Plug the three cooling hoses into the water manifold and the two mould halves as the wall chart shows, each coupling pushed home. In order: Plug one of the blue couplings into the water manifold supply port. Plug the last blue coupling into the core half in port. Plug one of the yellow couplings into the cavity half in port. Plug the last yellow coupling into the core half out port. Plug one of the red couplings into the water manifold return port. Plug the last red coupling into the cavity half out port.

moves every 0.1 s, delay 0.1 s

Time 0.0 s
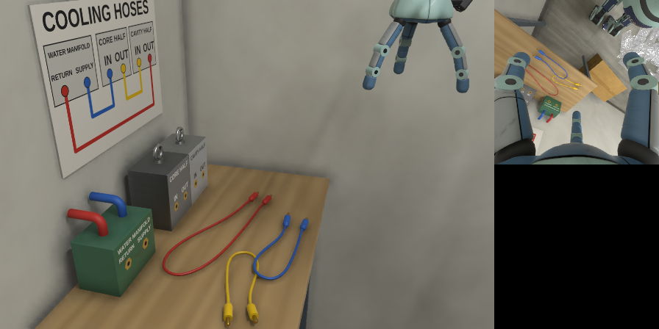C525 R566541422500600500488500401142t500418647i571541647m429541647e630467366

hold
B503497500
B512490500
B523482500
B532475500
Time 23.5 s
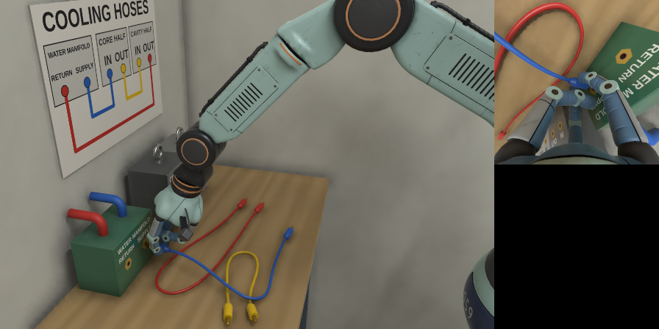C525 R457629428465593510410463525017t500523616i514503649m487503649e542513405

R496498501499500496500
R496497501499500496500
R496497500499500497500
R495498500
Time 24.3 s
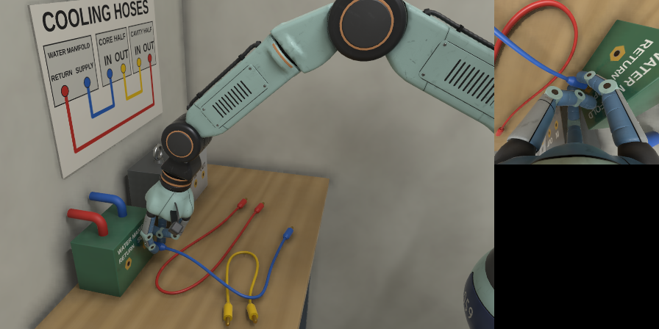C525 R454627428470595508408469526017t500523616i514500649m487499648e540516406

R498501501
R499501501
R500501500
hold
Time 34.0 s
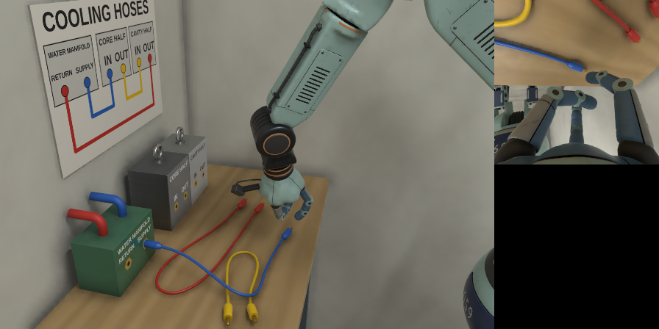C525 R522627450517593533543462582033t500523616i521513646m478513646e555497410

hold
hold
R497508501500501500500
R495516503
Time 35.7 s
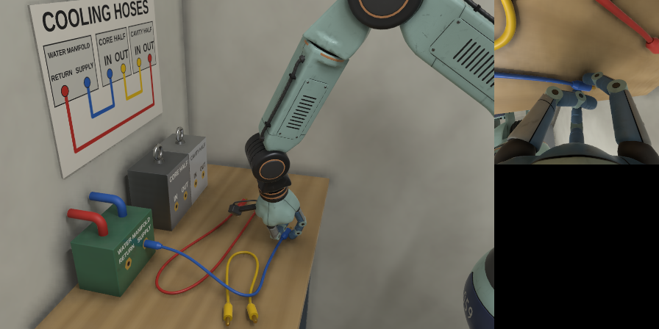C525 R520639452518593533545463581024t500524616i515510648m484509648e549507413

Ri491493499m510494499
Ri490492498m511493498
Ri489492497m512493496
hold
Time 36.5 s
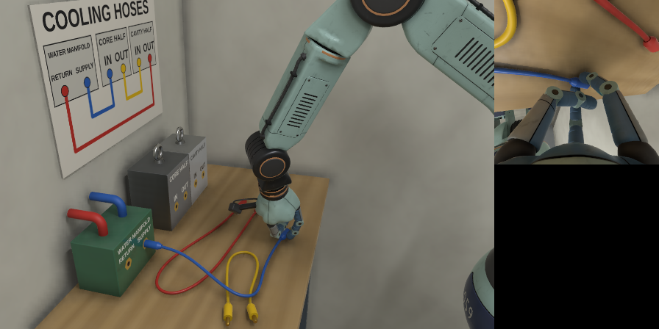C525 R520637452518593533545462581018t500523616i514504651m487504650e549506413

R496480502500494500500m511500496
R492479504500488500500i488497496
R487481506500482500500
R484487507500478500500i488496496
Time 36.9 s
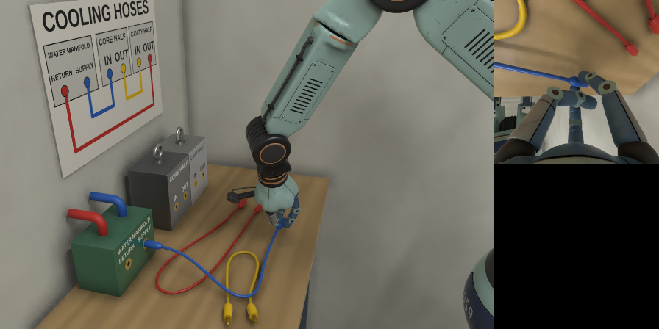C525 R517630453513593535534462586018t500524616i514503651m488503650e553501411

R484494508500477500500
R483498508500476500500
R482500508500475500500
R481500508500475500500
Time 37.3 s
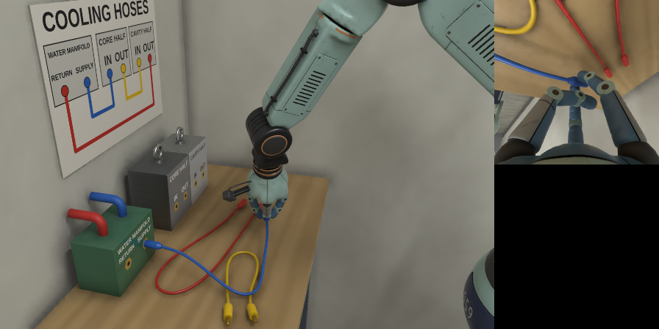C525 R508627457499593537497463593017t500523616i514502651m488503650e555499412

R481500507500476500500
R481500507500476501500
R480500507500477501500
R479500507500476500500
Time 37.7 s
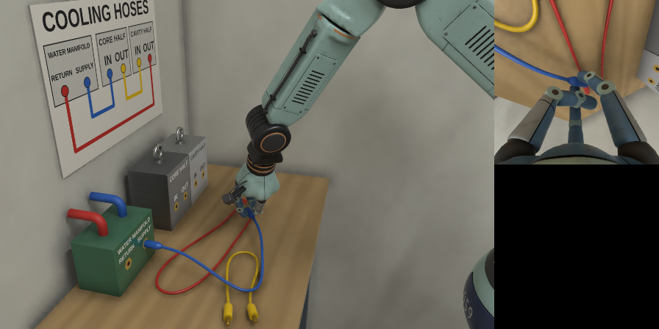C525 R501627460487593535469462587018t500524616i514502651m488503650e555500413

R478500506500476500500
R477500505500476500500
R476500503500476501500
R474500502500475501500
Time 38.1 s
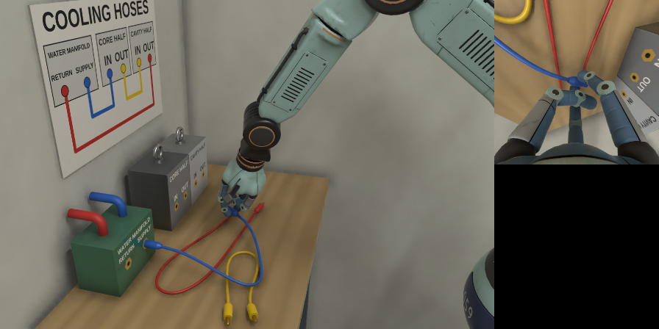C525 R489627462474593527437462568017t500523616i514502651m488503650e553503417

R474500501500475500500
R473500500500476500500
R473502498500476500500
R475502497500478501500
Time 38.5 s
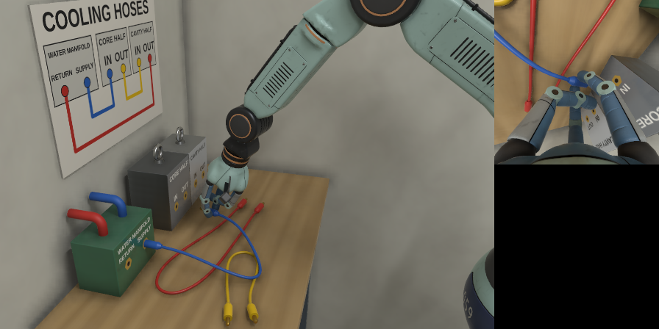C525 R478627462467593518419462546017t500524616i514502651m488503650e552507420

R479502497500482501500
R485502498500488500500
R492502498500494500500
hold
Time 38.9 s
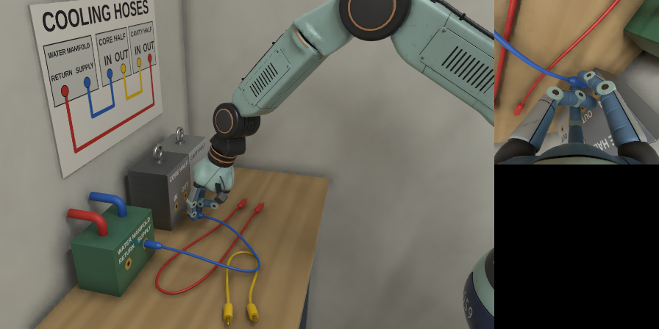C525 R470628460464593510411462526017t500524616i514502651m488503650e548512422

R500500500500499501500
hold
R500500500
R500500501
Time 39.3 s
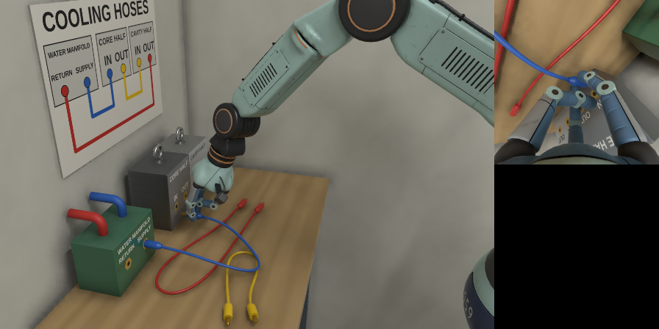C525 R470628460463592510411462525017t500523616i514502651m488503650e549512422

R500498509
R499496517
R496498515
R493499507
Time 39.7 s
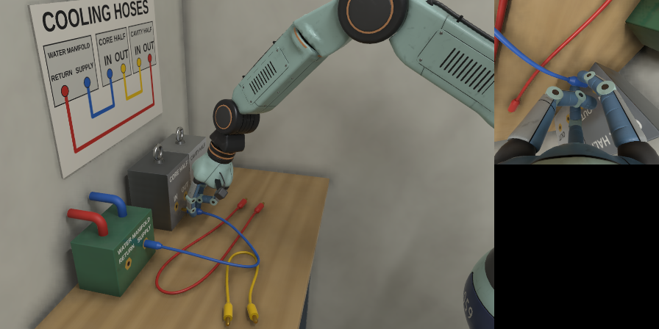C525 R469627465463592510411462525017t500524616i514502651m488503650e549514424

R492500502
R494500501
R495500502500500499500
R496499501
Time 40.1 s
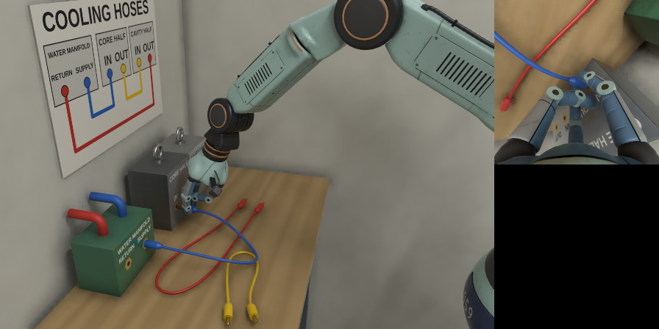C525 R467627466463592510411462525017t500523616i514502651m488503650e548516425

R496499500500500499500
R496499500500500498500
R496498500499500498500
R495498500
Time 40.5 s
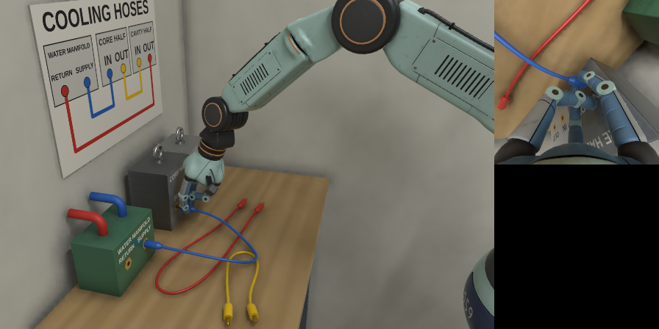C525 R465627466466593510410464525017t500524616i514501651m488502649e547517425

R495499501500500499500
R494499501
R495498501
hold
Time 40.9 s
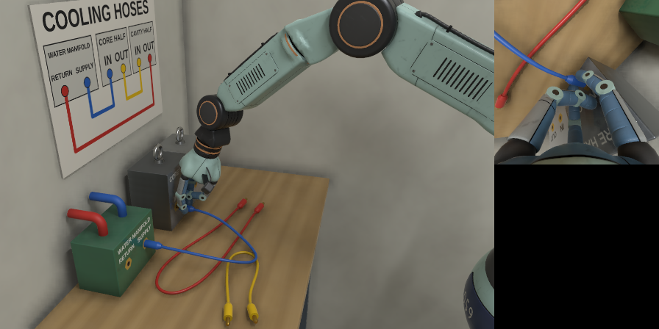C525 R464626466467594509410466526017t500523616i514498651m488500649e546519425

R498500502
R499501502
R499501501
R500501500
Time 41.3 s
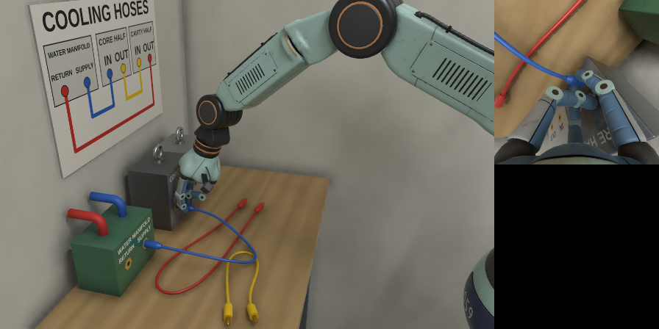C525 R463627466467594509410466526017t500523616i514498651m489500649e546519425

hold
R500500500
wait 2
Ri507504501m492505501
Ri507508500m492507500
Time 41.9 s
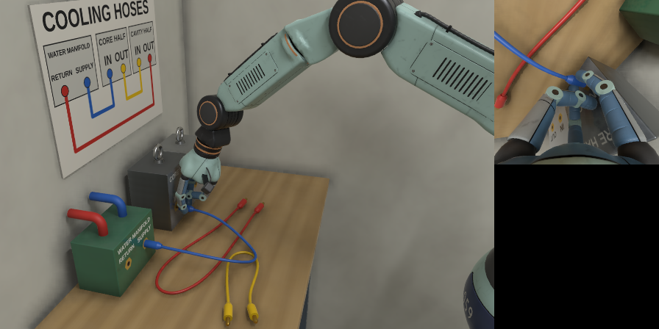C525 R464627466467594509410465526017t500524616i514499651m489501649e546519425

Ri507509500m493508499
Ri507509499m492507499
Ri504506498m495505499
Ri501504497m497503499
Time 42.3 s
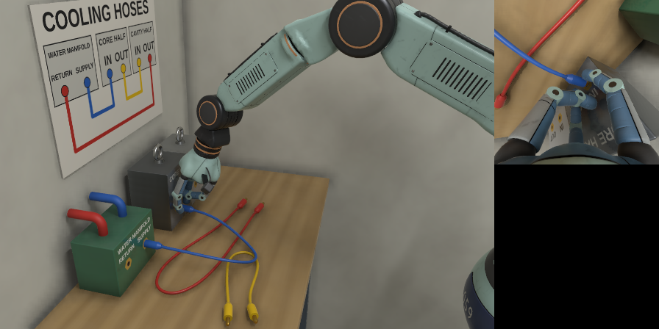C525 R463627466467594509410465526030t500523616i522508650m480510648e546519425

Ri499502497m500502499
Ri499502498
hold
hold
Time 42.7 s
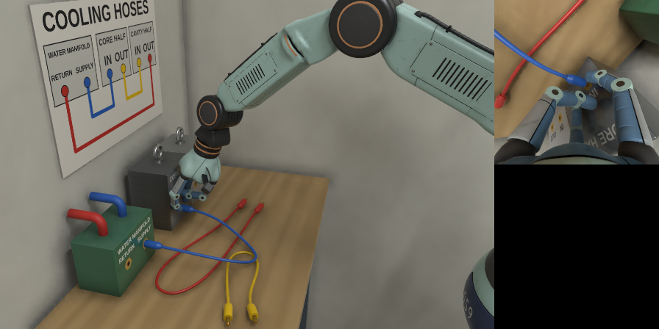C525 R464627466467594509410465526032t500523616i521511647m479512647e546519425

R506501497499500497500
R511503494498500493500
R513503493498500492500
R511503494498500494500
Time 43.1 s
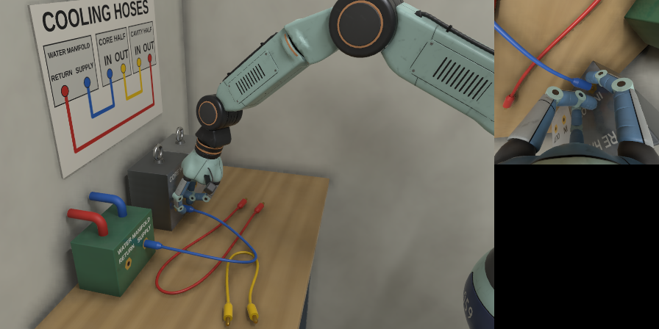C525 R468628464474596507407473526032t500524616i521512647m479512647e546519424

R507502496499500496500
hold
hold
hold
